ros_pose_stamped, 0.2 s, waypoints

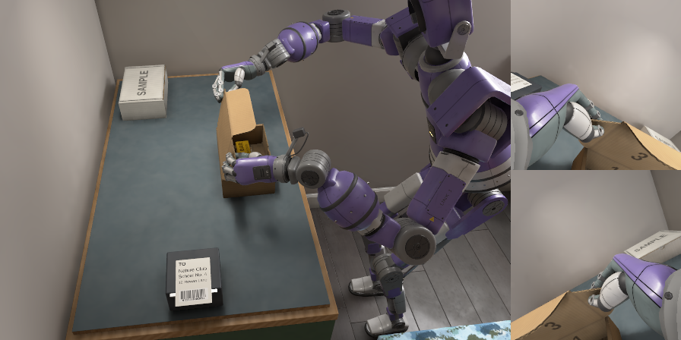R 628 -163 1053, 39 83 -40, 92 -40 7, 0, tips 15 36 124, 21 49 125, 5 54 125, -13 60 121. L 624 112 1054, 42 -82 -39, -90 -42 -7, 1, tips 15 -35 124, 21 -49 124, 4 -52 126, -13 -57 122. Base. Camera 664 939 1796, -9 -72 -69, -99 12 0
right_pose: {position: {x: 0.6279, y: -0.1629, z: 1.0534}, orientation: {x: -0.688, y: -0.474, z: -0.474, w: 0.278}}
right_gripper: {position: 0.0004}
right_thumb: {thumb_x: 0.0148, thumb_y: 0.0363, thumb_z: 0.1241}
right_index: {index_x: 0.0210, index_y: 0.0495, index_z: 0.1253}
right_middle: {middle_x: 0.0045, middle_y: 0.0541, middle_z: 0.1255}
right_ring: {ring_x: -0.0129, ring_y: 0.0600, ring_z: 0.1212}
left_pose: {position: {x: 0.6243, y: 0.1121, z: 1.0539}, orientation: {x: 0.694, y: -0.465, z: 0.480, w: 0.269}}
left_gripper: {position: 0.0008}
left_thumb: {thumb_x: 0.0152, thumb_y: -0.0350, thumb_z: 0.1242}
left_index: {index_x: 0.0211, index_y: -0.0494, index_z: 0.1241}
left_middle: {middle_x: 0.0040, middle_y: -0.0521, middle_z: 0.1257}
left_ring: {ring_x: -0.0130, ring_y: -0.0572, ring_z: 0.1216}
base: {forward: 0.0000, left: 0.0000, turn_left: 0.000}

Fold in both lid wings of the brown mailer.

right_pose: {position: {x: 0.6172, y: -0.1563, z: 1.0506}, orientation: {x: -0.722, y: -0.415, z: -0.498, w: 0.243}}
right_gripper: {position: 0.0000}
right_thumb: {thumb_x: 0.0149, thumb_y: 0.0425, thumb_z: 0.1223}
right_index: {index_x: 0.0200, index_y: 0.0445, index_z: 0.1233}
right_middle: {middle_x: 0.0045, middle_y: 0.0505, middle_z: 0.1235}
right_ring: {ring_x: -0.0129, ring_y: 0.0593, ring_z: 0.1210}
left_pose: {position: {x: 0.6141, y: 0.1053, z: 1.0511}, orientation: {x: 0.727, y: -0.405, z: 0.502, w: 0.234}}
left_gripper: {position: 0.0000}
left_thumb: {thumb_x: 0.0154, thumb_y: -0.0418, thumb_z: 0.1223}
left_index: {index_x: 0.0210, index_y: -0.0494, index_z: 0.1237}
left_middle: {middle_x: 0.0043, middle_y: -0.0476, middle_z: 0.1236}
left_ring: {ring_x: -0.0126, ring_y: -0.0556, ring_z: 0.1211}
